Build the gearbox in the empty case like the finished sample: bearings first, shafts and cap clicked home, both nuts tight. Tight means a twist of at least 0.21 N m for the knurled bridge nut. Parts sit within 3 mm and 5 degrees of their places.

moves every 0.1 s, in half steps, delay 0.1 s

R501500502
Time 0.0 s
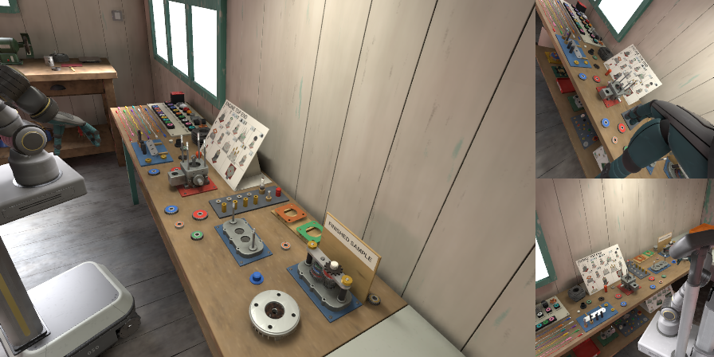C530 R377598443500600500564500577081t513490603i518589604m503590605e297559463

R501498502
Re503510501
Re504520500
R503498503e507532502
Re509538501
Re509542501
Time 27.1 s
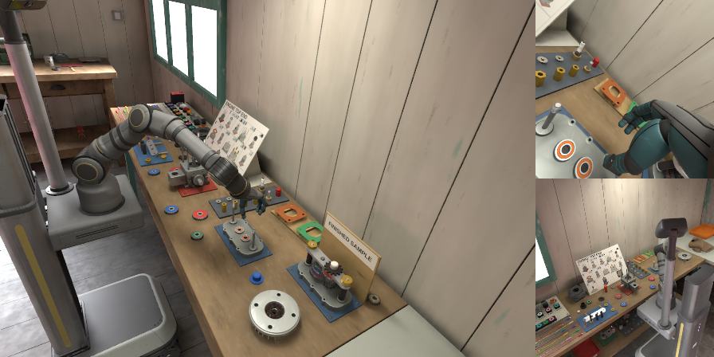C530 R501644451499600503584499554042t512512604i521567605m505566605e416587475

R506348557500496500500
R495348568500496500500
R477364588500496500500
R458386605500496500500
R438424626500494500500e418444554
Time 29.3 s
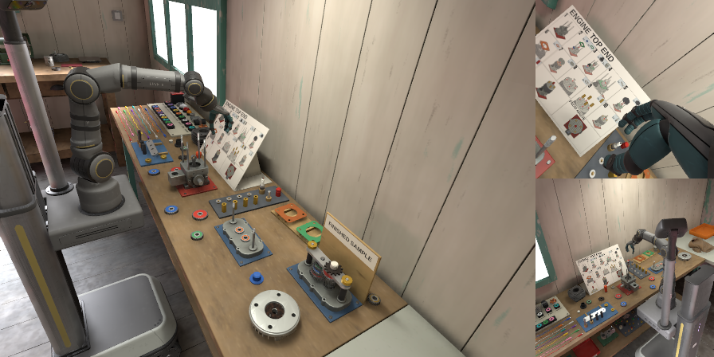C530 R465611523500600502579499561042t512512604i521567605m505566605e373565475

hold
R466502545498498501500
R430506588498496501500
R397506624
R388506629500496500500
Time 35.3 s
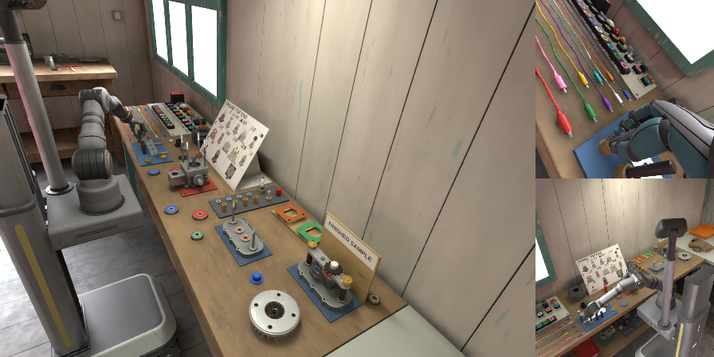C530 R346668621500600500569500572007t513530605i520549605m505550605e349595528

Rt500502499i500498500m501500500
Rt500507498i500499499m500499499
Rt501512497i499498499m500497498
R501498497i499497499
R504488499m500495498
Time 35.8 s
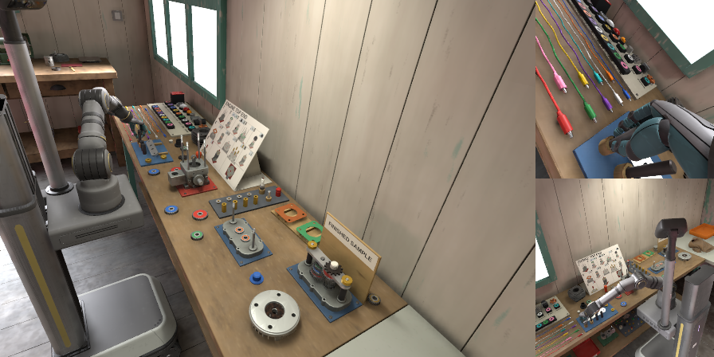C530 R346668621500600500569500572005t513532605i520549605m505550605e349595528

R504476499i499496498
R502460499
R506444500t500508497
R533420503500502500500
R567400503500506500500
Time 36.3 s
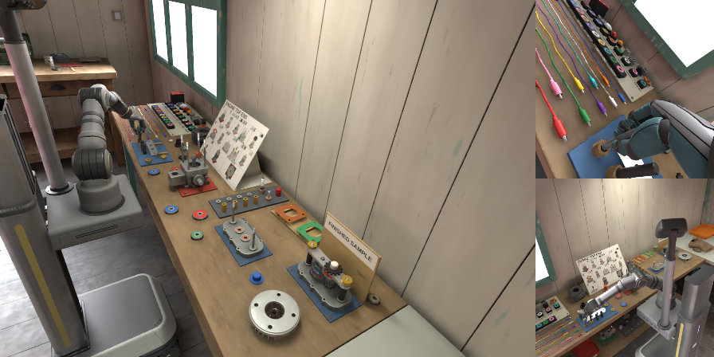C530 R346661621500600500569500572004t513532605i520549605m506550605e350593527

R605402489500508500500
R632420470500510500500
R649448453500510500500
R655468442498510501500
R658482437498508501500
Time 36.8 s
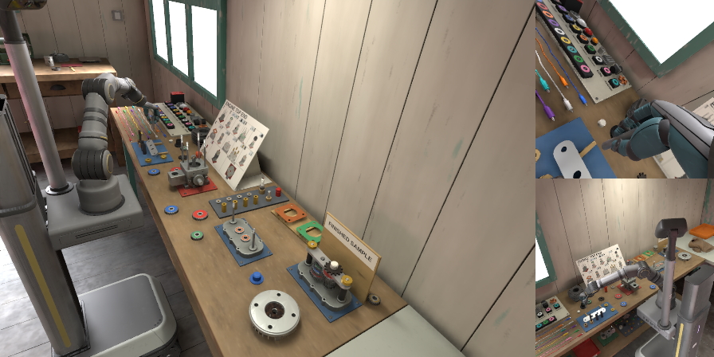C530 R374644615500600500574500568004t513532604i520548605m506550605e361580518

R656488433498508501500
R655490429500510500500
R654490425499510498500
R650490422499510498500
R649490419500510500500
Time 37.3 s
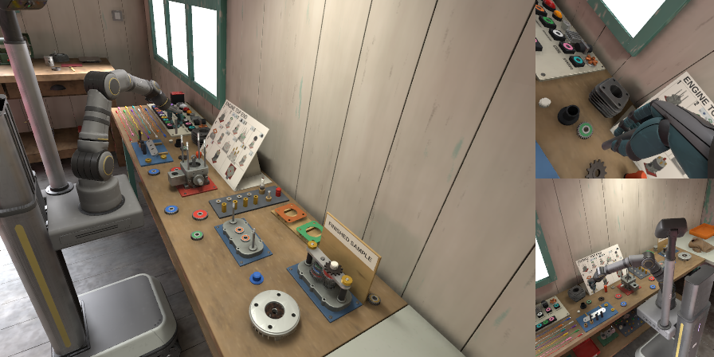C530 R403642601500600500578500563004t513532604i520548605m506550605e369574510

R647490413500510500500
R643490408500510500500
R638490401499508498500
R634488395499508498500
R629488388500510500500
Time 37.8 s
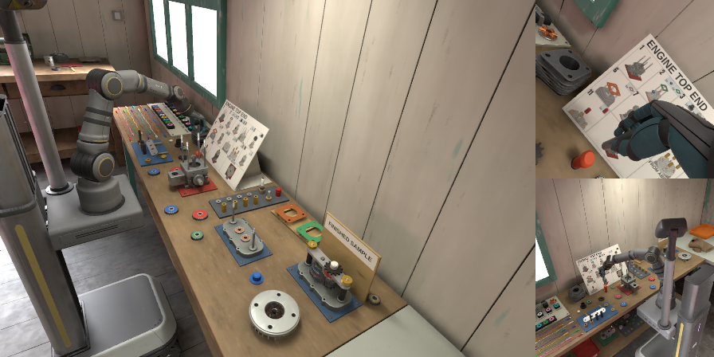C530 R436640580500600500582500557004t513532604i520548605m506550605e377569499

R623488384500510500500
R616490377500510500500
R611490373
R604490367
R600488362498502501500
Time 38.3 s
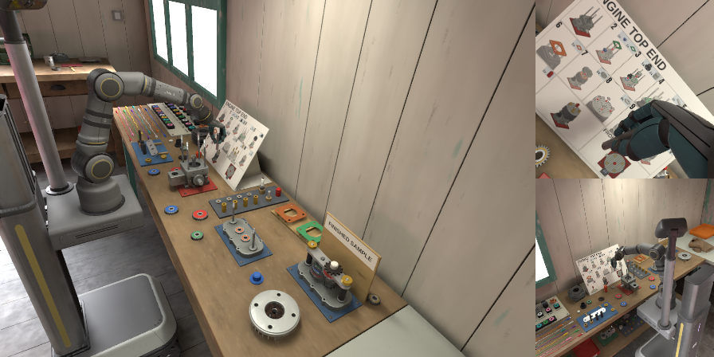C530 R461638553500600500585500552004t513532604i520548605m506550605e381568490

R592490357
R584488353
R576490350
R573488347499500498500i500497499m499494497
R568490344
